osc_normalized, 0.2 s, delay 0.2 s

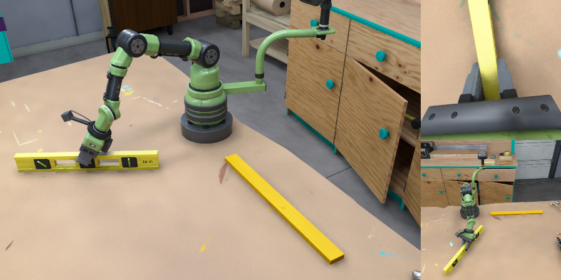R 158 -389 916, -8 -54 -84, -99 15 0, 22. Camera 1313 -145 1667, -84 10 -54, 14 99 -3

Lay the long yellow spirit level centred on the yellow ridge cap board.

[0.016, 0.042, 0.135, 0.000, 0.000, 0.000, 1.00]
